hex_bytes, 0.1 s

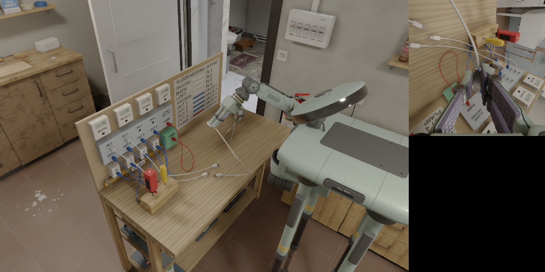R 58 795 1117, -66 71 -25, -55 -68 -49, 13. Base. Camera 1919, 1 62 79, 100 -1 0

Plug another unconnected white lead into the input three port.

7A18AE9197097F4841FFF800800800
